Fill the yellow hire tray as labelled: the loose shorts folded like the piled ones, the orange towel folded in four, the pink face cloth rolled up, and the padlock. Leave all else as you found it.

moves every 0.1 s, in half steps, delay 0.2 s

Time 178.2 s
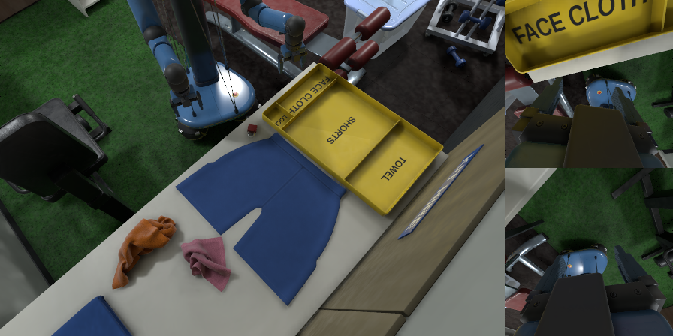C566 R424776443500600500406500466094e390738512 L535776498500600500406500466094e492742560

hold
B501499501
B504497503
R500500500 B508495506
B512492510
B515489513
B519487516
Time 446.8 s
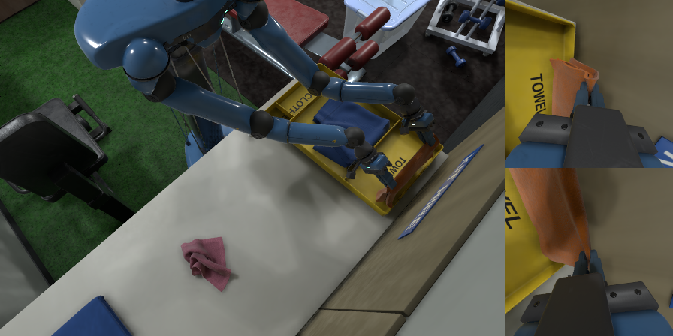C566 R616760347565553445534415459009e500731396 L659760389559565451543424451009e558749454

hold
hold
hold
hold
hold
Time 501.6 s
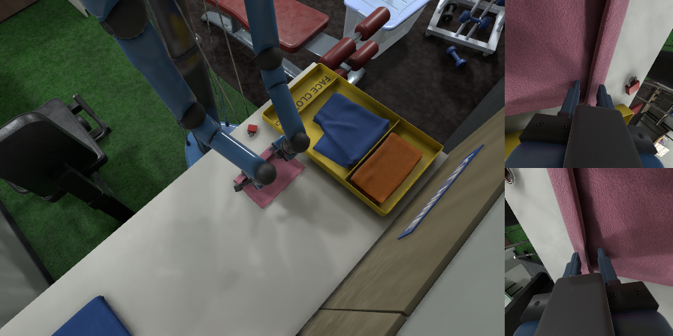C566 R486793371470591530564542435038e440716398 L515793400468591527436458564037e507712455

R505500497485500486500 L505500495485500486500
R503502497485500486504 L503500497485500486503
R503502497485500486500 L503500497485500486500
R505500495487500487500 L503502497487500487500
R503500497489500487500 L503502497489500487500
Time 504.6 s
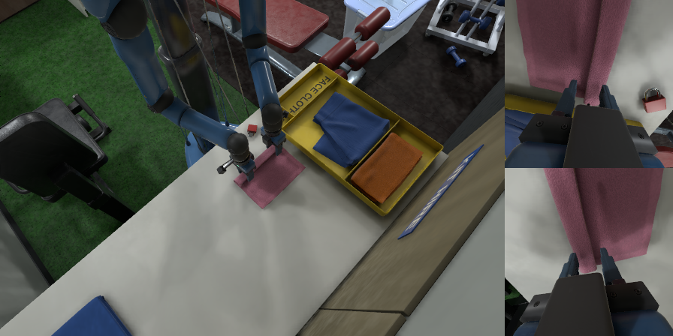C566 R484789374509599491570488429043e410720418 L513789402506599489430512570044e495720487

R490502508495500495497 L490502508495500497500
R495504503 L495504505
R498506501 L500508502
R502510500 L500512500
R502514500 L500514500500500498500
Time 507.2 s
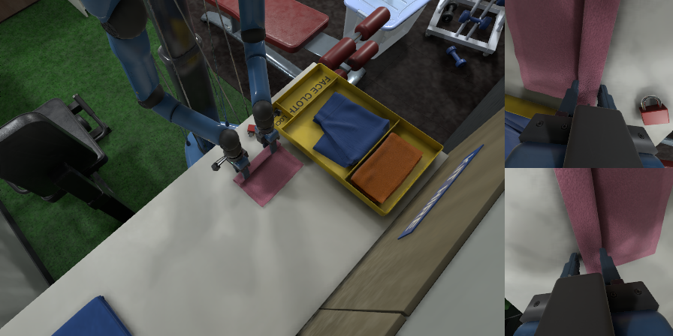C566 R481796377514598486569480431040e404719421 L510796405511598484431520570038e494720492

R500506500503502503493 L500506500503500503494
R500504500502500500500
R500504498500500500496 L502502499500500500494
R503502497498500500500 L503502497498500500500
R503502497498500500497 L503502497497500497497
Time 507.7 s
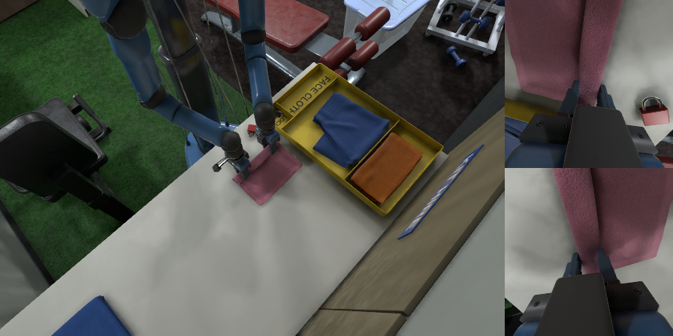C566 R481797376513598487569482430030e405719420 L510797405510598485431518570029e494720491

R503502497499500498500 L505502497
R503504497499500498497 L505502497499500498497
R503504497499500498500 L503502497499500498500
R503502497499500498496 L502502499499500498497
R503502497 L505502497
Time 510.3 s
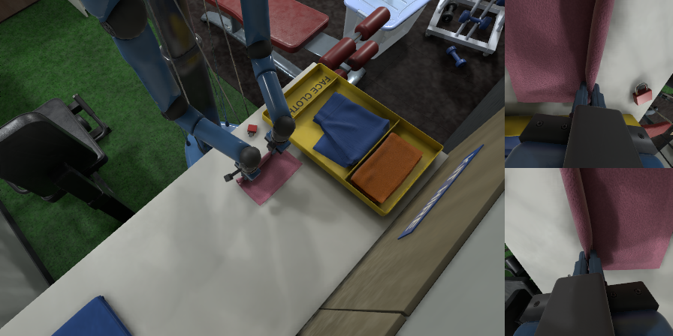C566 R484793373484597516568523431008e429719406 L513793402481597513432477569011e502717467

R505496495515500516500 L506496493515500514500
R506498493513500513500 L508498494514500512500
R506498493512500511500 L508498494512500511500
R506498493510500511500 L506498493510500509500
R506500493508500508500 L506498493508500508500
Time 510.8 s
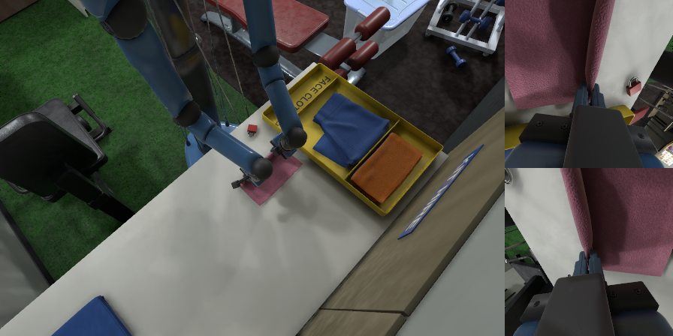C566 R486792371470591530564542435008e440716398 L515792400467590528436457564010e508712454

R505500495508500508500 L505500495506500508500
R505498495506500508500 L505500495507500506500
R506498493505500505500 L506498493505500505500
R503498497503500503500
L502500500
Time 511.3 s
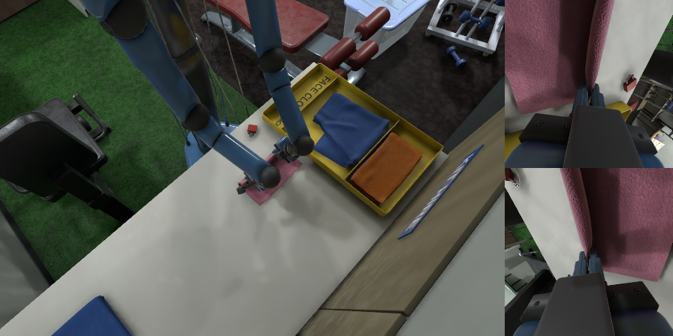C566 R488792370464586536560551439008e448712392 L516791398461586534440449561010e512706445

hold
hold
R495504503501500502500 L495502503504500501500
R492508506505500505500 L492506506505500503500
R492508506505500505500 L492508506505500505500
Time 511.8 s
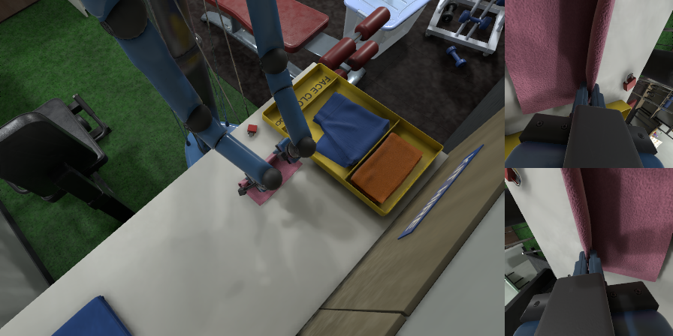C566 R487792370463585537560552439008e449712392 L516792399461585535440448561010e513706444

R494506507505500503500 L494506509505500505500
R494504507503500503500 L494504507503500503500
R495502505503500503500 L495504505501500502500
R497502505 L497502503501500502500
R497502503501500502504 L500500502502500500510
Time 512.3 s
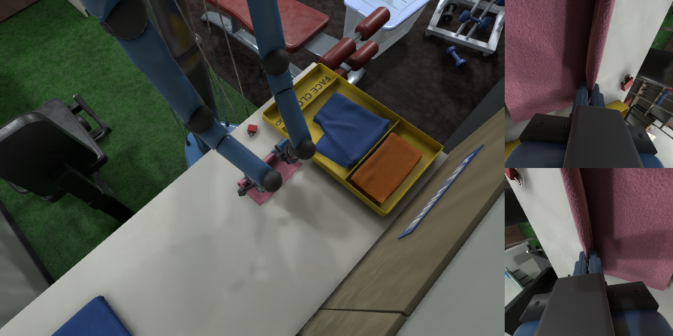C566 R486793371461583540558556441008e450711390 L515793400458583538442444559010e514704442

R498500501
hold
hold
R500498500500500500505 L498498500500500500504
R502498499499500498500 L500498500498500500500
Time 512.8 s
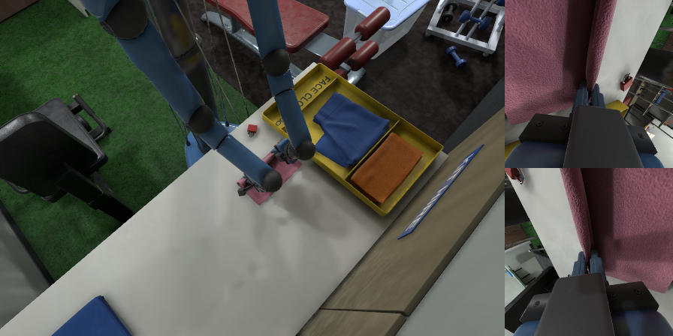C566 R486794372460582541557557442012e451711390 L515794400458582539442443558019e514703441

R503498497497500497504 L502498499497500497500
R503496495495500497500 L505498495495500495503
R506496493493500494505 L506496493493500494509
R508496494492500492500 L508496492492500492500
R508496492492500490506 L508498492492500492513
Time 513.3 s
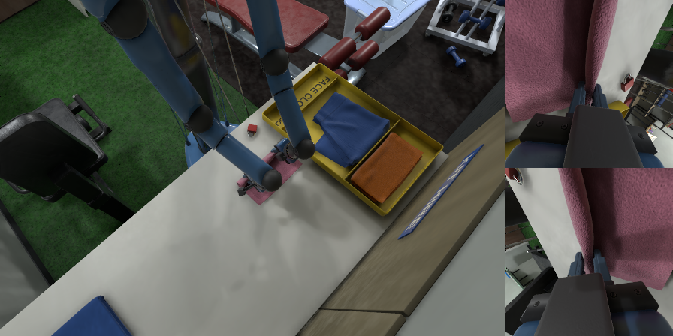C566 R487793371462585538559553440026e449712391 L515793399460585535441447560019e513706444

R508498492490500489500 L508498492490500491500
R511500490488500489506 L510498492488500489506
R511500488488500489500 L511498488489500487500
R511500488487500487506 L512498486487500487506
R513500487485500486500 L513500487485500486500
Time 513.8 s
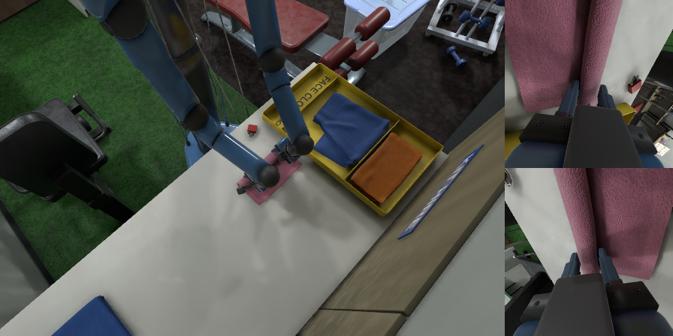C566 R489792368471591529564541435038e444714395 L518792397469591527436459565038e510710450

R513498489485500486506 L513500489485500484506
R511498488485500484500 L511500490485500484500
R511500490485500484500 L509498490485500486500
R509498490485500486500 L509498490485500486500
R508498492487500487503 L508498492487500487503
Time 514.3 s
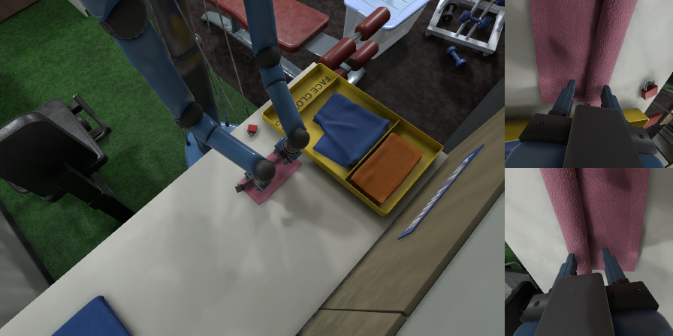C566 R492792365483597517568524431050e438717400 L521792394481597515432476569050e506714458

R508498494489500487500 L508498492487500487500
R508498492486500488500 L508498492486500488500
R508498494486500488500 L508498494488500489500
R505496495488500489500 L505498495488500489500
R503498497494500492500 L503498497492500492500
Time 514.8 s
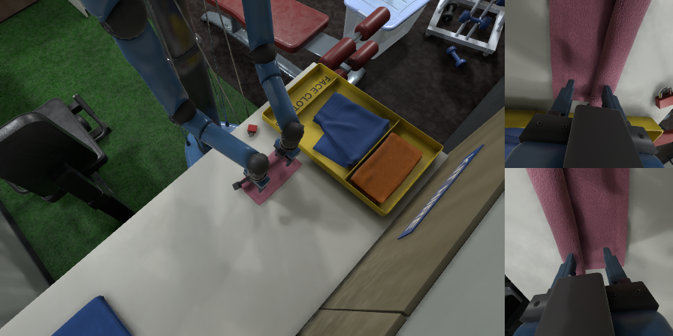C566 R495792362496600503570505429053e432719404 L524792391494600501430495571053e503716465

R500500498497500497503
hold
hold
hold
hold
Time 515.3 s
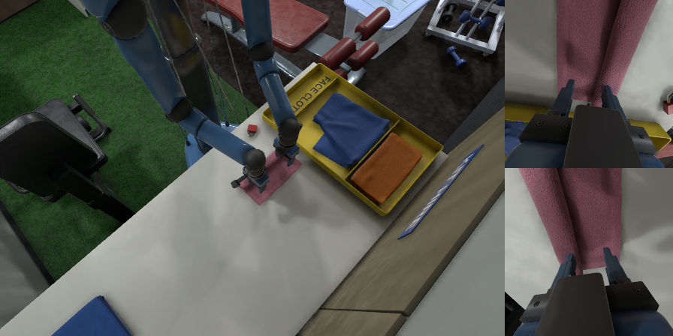C566 R495792362500600500570500429056e430719406 L524792390498600497430500571053e502717467

hold
R500490502500500498497 L500492502
R497484503499500498494 L497484503499500498497
R495484505497500497500 L495484503497500497500
R494488507497500497493 L494488507495500495494
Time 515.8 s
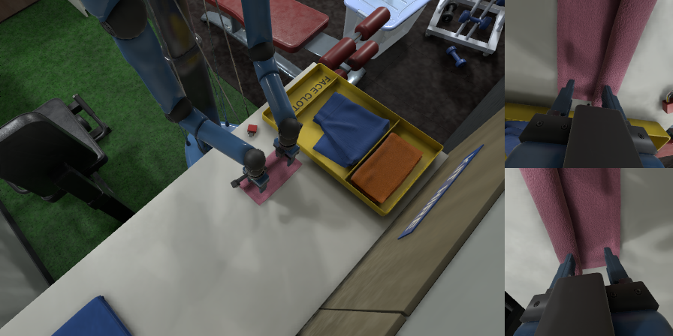C566 R495790362501600499570499429054e429719406 L524790391498600497430501571053e501717468

R489490510495500495500 L491490510495500495500
R487492513493500494497 L486492515495500495497
R481494520494500492500 L481494518494500492500
R478496523492500492500 L476496523492500492500
R476496523492500492500 L476496523492500492500
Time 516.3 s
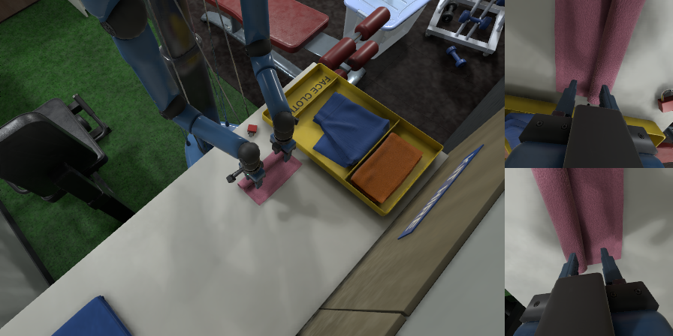C566 R492787365506600494570492429044e421720411 L521787394504600492430508571044e498719475

R478498522492500492500 L478498522492500492500
R483504521494500492500 L481504518491500494500
R486510515493500494497 L486510515493500494497
R492516506 L492516508
R498520501 L497520503
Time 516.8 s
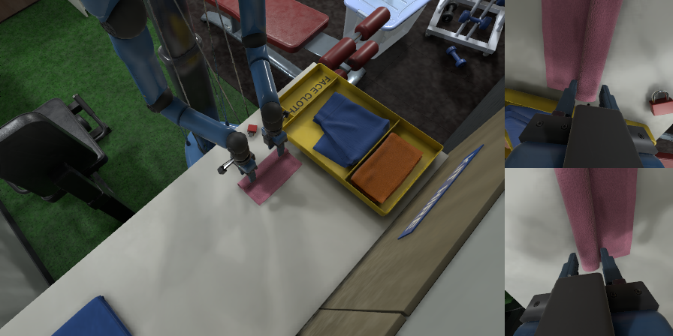C566 R486788371513598487569482430044e410720418 L515788399511598484431519570044e495720487

R500522500 L500522500
R500524500 L500524498
R500528500 L500528500
R500528500 L500528500
R500516500 L500516500
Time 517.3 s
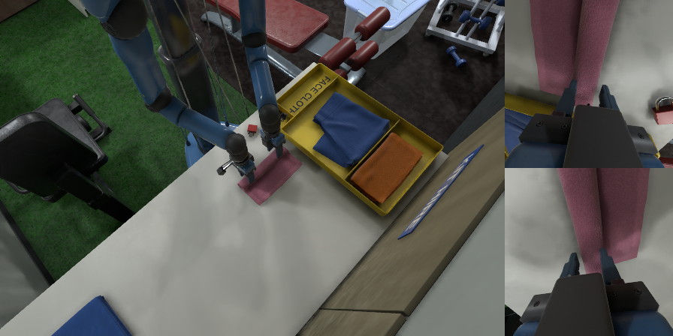C566 R486795371513598486569481430041e411720418 L515795400511598484431519570044e495720486

R498508501 L500506502
hold
hold
hold
hold
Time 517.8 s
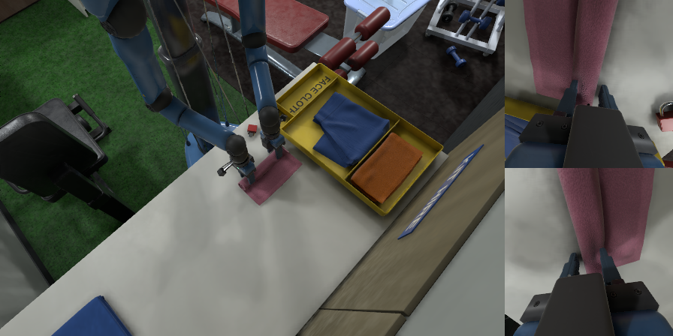C566 R486796371514598486569480430041e411720418 L515796400511598484431520570041e495720486

R500508500500500498494 L502504500499500498493
R500508498497500497490 L502504499497500497490
R500506498497500497500 L503504497497500497500
R503506497497500497490 L505504495497500495500
R501506496499500498500 L505506497497500495496
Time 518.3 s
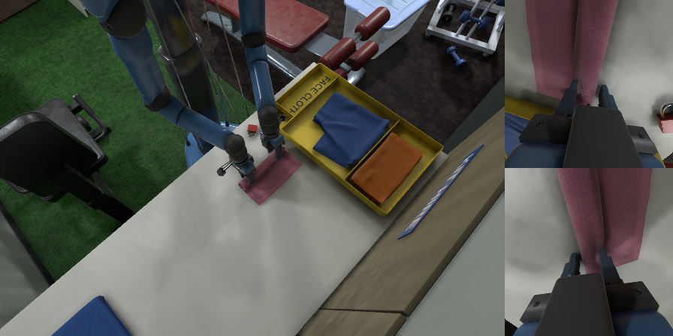C566 R487796371517597483568476431032e409720418 L515796399513597481431523569032e495720487

R501506496499500498497 L503504497497500497494
R501506496 L502504499
R500506498500500500497 L504504499500500500497
R503506497 L505504497500500500500
R501506496500500502496 L505504497500500500496
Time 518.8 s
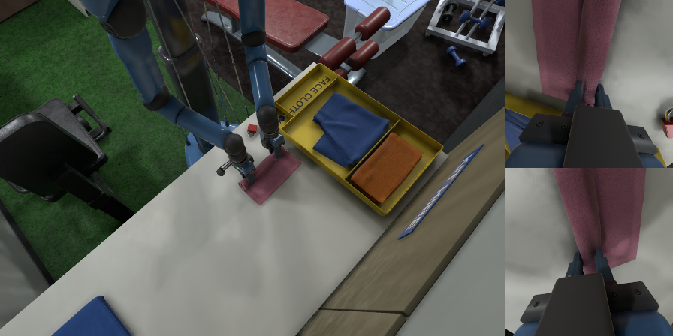C566 R487796370519596481568473431024e409719419 L516796399516596479432527568024e495720487

R501504496 L505504497
R500506498500500500497 L504504499500500500495
R501504496503500503500 L504502499503500503500
R500502498508500508496 L504502499509500506495
R501502496513500513500 L505500497514500512500
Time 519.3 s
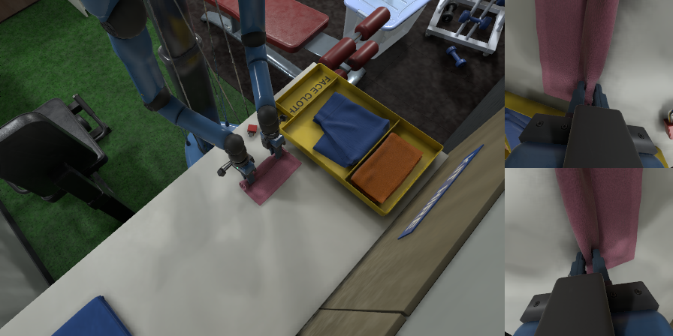C566 R488796370519596481568473432018e409720418 L516796398516596479432526568018e495720487

R501498496516500518496 L504500499517500516495
R501498496520500521500 L504498499520500519500
R501498496520500521496 L502496499522500520496
R503494497520500519500 L502494499522500520500
R503492497522500520500 L504492499520500519500
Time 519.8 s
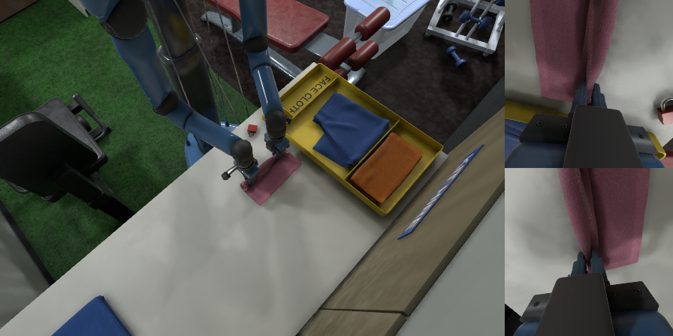C566 R489795369504600496570494429012e420720413 L517795397501600493430506571012e498719477

R503492497522500522500 L505492497520500519500
R503492497520500521497 L505492497520500519500
R503492495518500519500 L505490495519500517500
R505492495517500516500 L505492495517500516500
R506492493515500516500 L505492495517500516500
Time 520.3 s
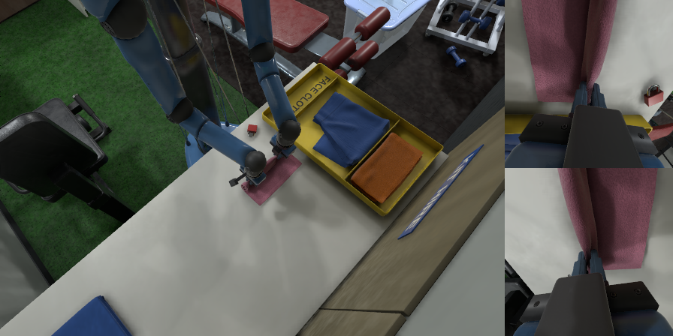C566 R490792368484597516569522431011e433718403 L519792396482598513431478569012e503716463

R506494493515500516500 L506492493515500514500
R506496493513500513500 L508496492514500512500
R508496494512500511500 L508498494512500511500
R508496494510502511500 L508496494510500511500
R506496493510500511500 L506496493510500511500
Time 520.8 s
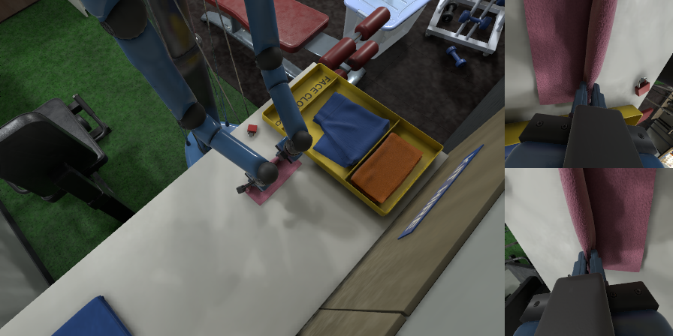C566 R492791366472592528565539435011e445714395 L520791394470592525435461565012e510710450

R506498493508500508500 L506498493508500508500
R506498493506500508500 L506498493509500506500
R506498493507500506500 L508498494507500506500
R508498494505500505500 L508498494505500505500
R505500495503500503500
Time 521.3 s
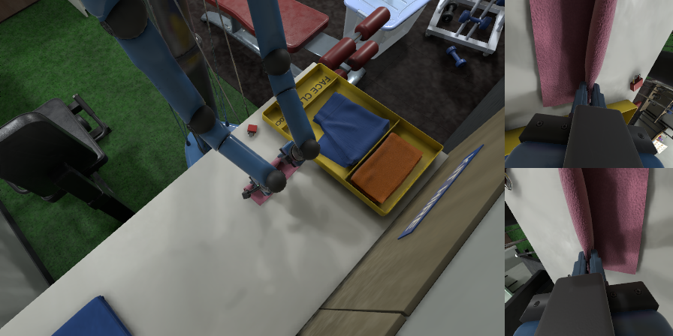C566 R493791364466588534562548438011e453709388 L522791393464588532438452562012e516702439

hold
L500500500500500500500
L500498500
hold
hold
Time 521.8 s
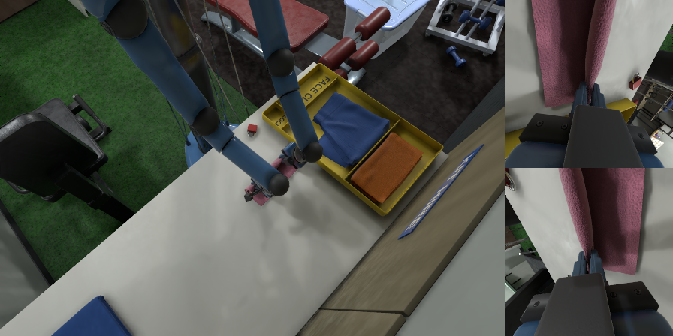C566 R494791364465587536561550438011e455707386 L523790392463587533439450562012e518699436

R497502503501500502500 L497504503501500502500
R492506506503500505500 L494508507503500503500
R492508506503500505500 L494506507505500503500
R495506505503500503500 L495504505503500503500
R495504505 L495504505501500502500
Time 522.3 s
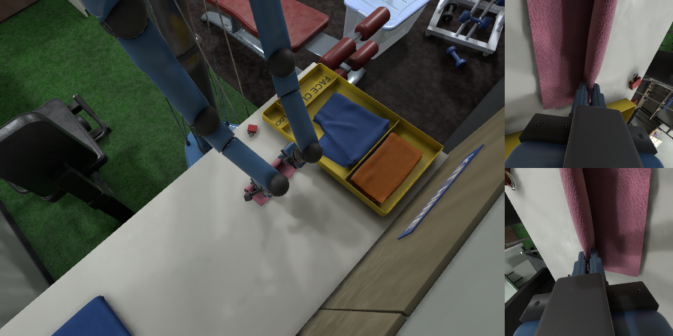C566 R493792365463585537560553439011e457707385 L522792393461585535440447560012e519696433

R497504503501500502506 L495504505501500502504
R497502503501500502500 L497502503e514470468
R500500502502500500511 L500500502502500500510
R498502501
hold
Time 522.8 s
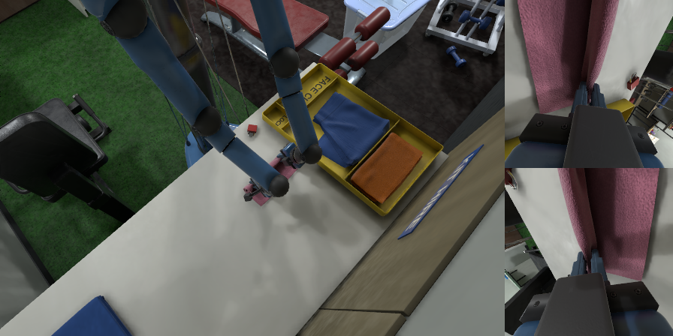C566 R492793365462584539559554440022e458706385 L521792394459584536441446560022e521691428

R500500500
hold
hold
hold
hold
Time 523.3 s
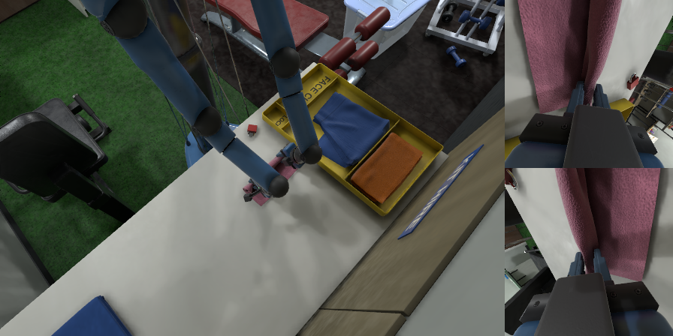C566 R492793365462584539559554440022e458706384 L521792394459584536441446559022e521691428

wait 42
R500500500500500500505 L500500500500500500505
R500498498498500500500 L502500499e496508507
R503496497496500499511 L503498497499500498510e491524520
R505496495497500497500 L505498495495500497500e486534532
R508496494495500495505 L506496493493502494516e483536535
R508496494494500492500 L508496494493500494500
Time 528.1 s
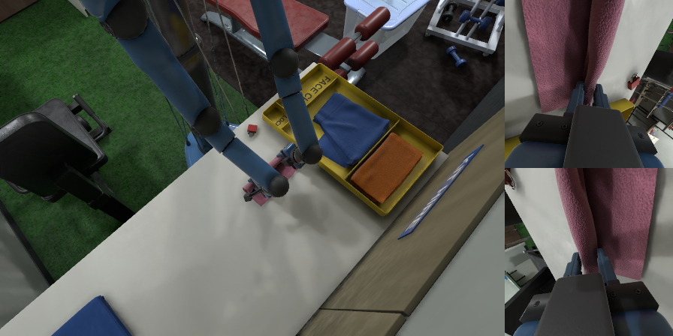C566 R493792364463585537560552439038e457706385 L522792393461586534440448561037e519695432

R508496492492500492506 L508496492494500492505
R508498492492500492500 L509498490492500492500
R509498490490500491505 L509498490490500491506
R509500488488500489500 L511498490488500489500
R513498489487500487506 L511498488487500487505
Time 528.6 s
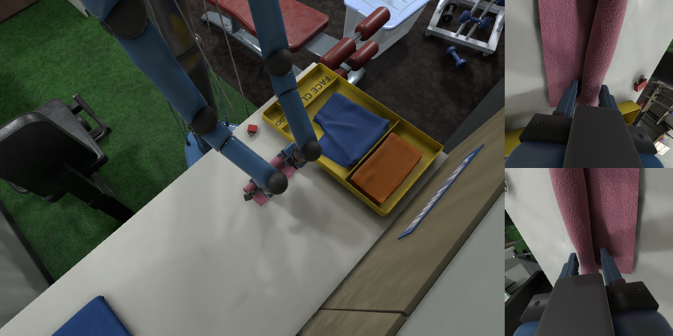C566 R495792362470590531563543436049e453709388 L524792391467590528437457564049e516702440

R513498489487500487500 L511500488487500487500
R513498489485500486500 L511500488487500487500
R509500490485500486500 L511498488485500486500
R509500490487500487500 L511498490485500486503
R509498490487500487500 L508500492487500487500
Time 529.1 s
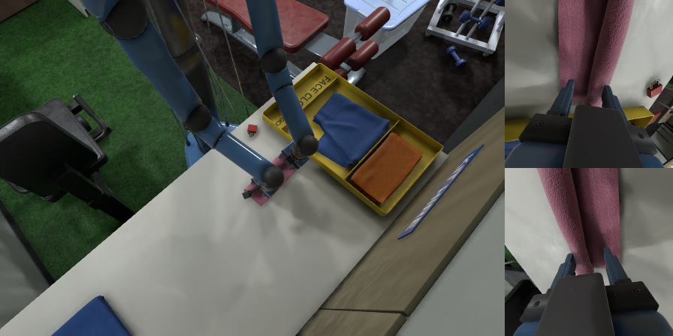C566 R498791359482597518568526431055e446713393 L527791387479597516432474569054e511708448

R508498492487500487504 L508498492487500487500
R508498494487500487500 L508498494487500487500
R508496494487500487500 L506498493487500487500
R506496493487500487500 L506496493487500487500
R505496495488500489500 L505496495488500489500
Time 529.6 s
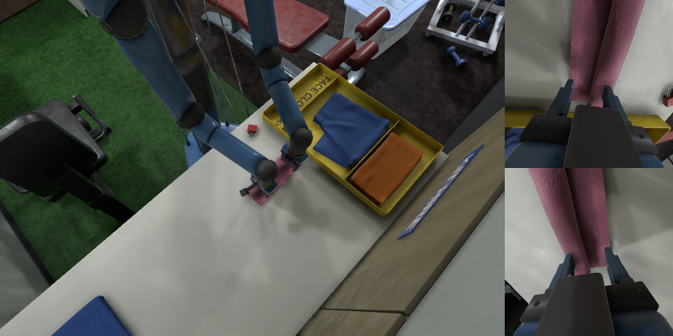C566 R501790356496600504570506429059e440716398 L530791385493600502430494571057e507713456

R502498499493500494500 L503498497494500492500
L500500500497500497500
hold
hold
R500492500499500498497 L500492500498500500497
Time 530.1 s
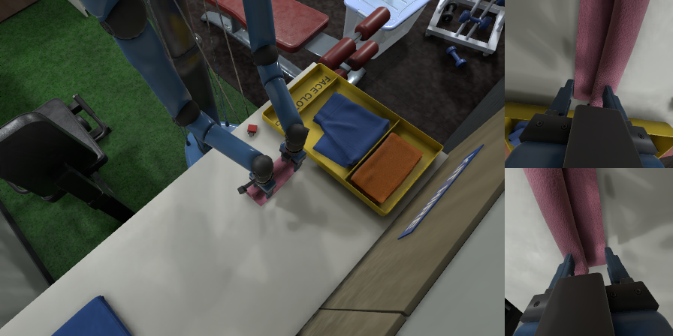C566 R501790356499600500570500429059e437717401 L530790384498600497430500571057e505714460

R498484501497500495500 L500484502497500497494
R495484503495500495493 L497484503497500495500
R495486505493500494489 L495486505495500495497
R494490509493500494500 L492490506494500492500
R489494510492500492497 L489494512492500492496
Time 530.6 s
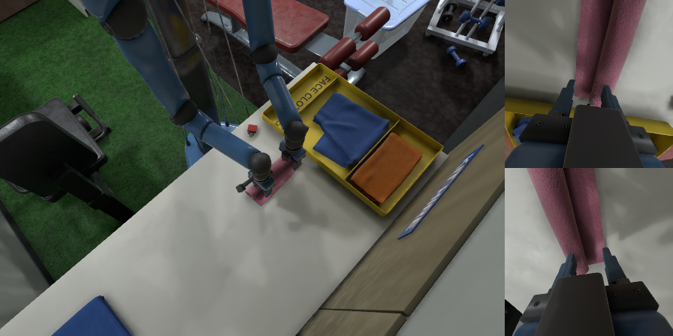C566 R501787356503600497570495429048e433718403 L530787385501600494430505571048e504716463

R484496517490500491500 L484494517490500491500
R478494522490500489497 L478494522490500489500
R478494523490500489500 L478496523490500489500
R478498522490500489500 L478498522490500489500
R481506518490500489500 L482506516488500489500
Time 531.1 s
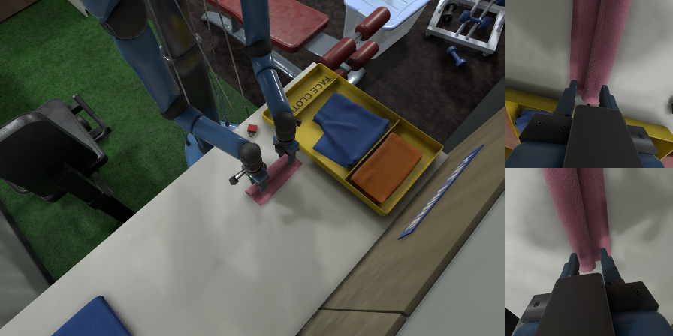C566 R496786361512599488569483430042e422720411 L525786390510598486431517570044e499719475

R487514513490500489500 L487512513490500491500
R494518507492500492500 L494516507491500494500
R498520501493500494500 L500520502493500494500
R500522500495500497500 L500524500497500495500
R500526500497500497500 L500526500497500497500
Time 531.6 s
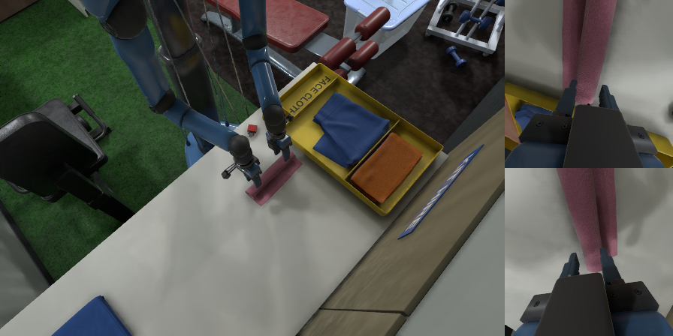C566 R493790364520596479567471432042e414720416 L522790393518596477433529568044e496720483

R500530500 L500528500
R500530500 L500530502499500498500
R500518500 L500518500
hold
R498504501500500500500 L500506500
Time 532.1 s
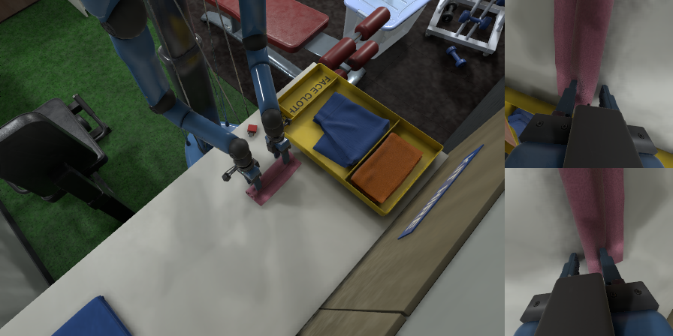C566 R494796364522595478567469432042e414720416 L522795393520595475433532567044e496720483

hold
R500504500500500500496 L500506500500500500493
R500504500499500498500 L500506498497500497500
R500504498495500495492 L502506499493500496490
R503504497493500494500 L503506497493500494500
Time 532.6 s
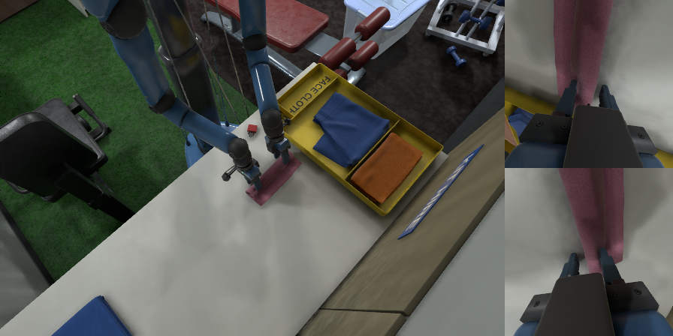C566 R494795364523594477566467433038e413720416 L522795393521594475434533567044e496720483

R503504497495500495497 L505506495495500495497
R503504495495500495500 L505506495495500495500
R503504497497500497497 L505506495495500497496
R503506495 L506506493
R503504495498500500496 L505504495499500498497
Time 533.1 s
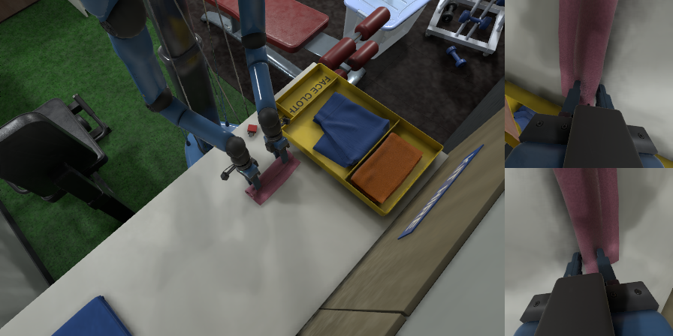C566 R494795363528592472564460435029e411720418 L523795392526592469435540565028e495720485

R506504493 L508504494
R503504497500500498497 L505504495498500500496
R503502497500500498500 L505504495
R503502497500500500496 L503502497500500500496
R503502497503500505500 L503500497503500503500
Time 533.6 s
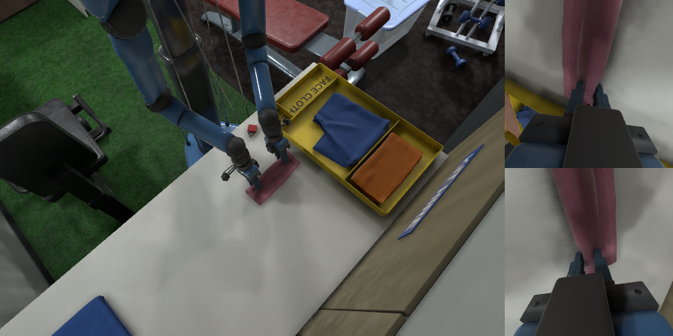C566 R495795363530591471564458435023e411720418 L524795391527591468436542564023e495720485

R503500497506500508496 L503500497506500508495
R503498497512500511500 L505498497512500511500
R501498496517500516495 L505498497517500516496
R501496496520500519500 L502496499520500519500
R502496499520500521495 L502494499520500519495
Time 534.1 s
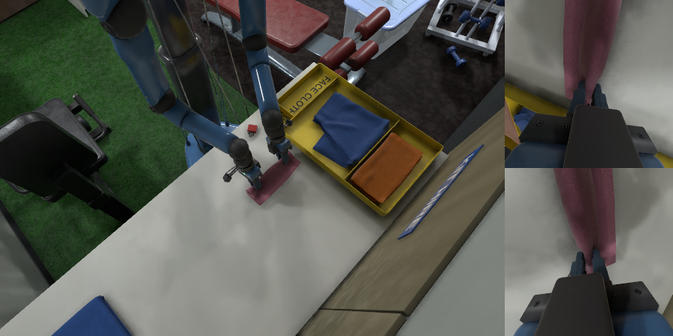C566 R496794362521596479567471432016e416720415 L524794390518596477432529568015e496720481

R500494498520500521500 L502494499522500520500
R500494498522500522500 L502494500522500522500
R500494500523500522500 L500494500522500522500
R500494500522500522496 L500494500522500522500
R500492500520500521500 L500492500522500520500
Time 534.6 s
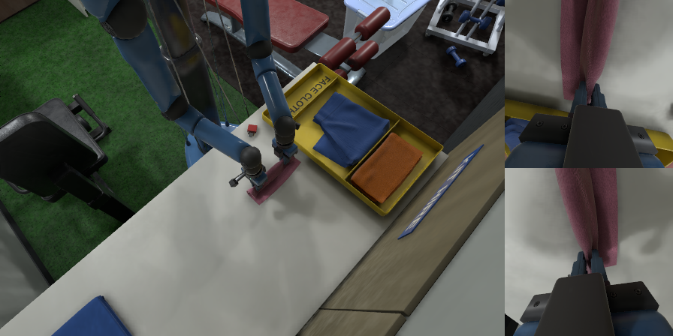C566 R496793362503600497570496429014e429719407 L525793390501600494430505571013e501717468

R500492500520500519500 L500492500520500519500
R498494500518500519500 L500492502518500519500
R498494501518500519500 L500494502517500516500
R497496503517500516500 L498496501517500516500
R497496503515500516500 L497496503517500516500
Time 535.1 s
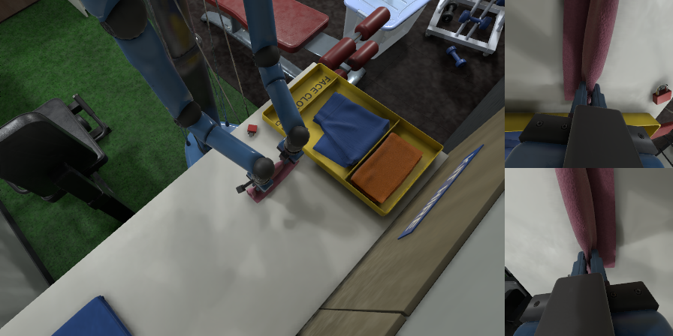C566 R496791362485598515569521431013e441716398 L524791390483598512431479569013e507712455

R497498503515500516500 L497498503515500514500
R495500503515500514500 L497498503515500514500
R495500503515500514500 L495498505515500514500
R495498505513500513500 L495500505513500513500
R494500507512500511500 L494502507511500513500
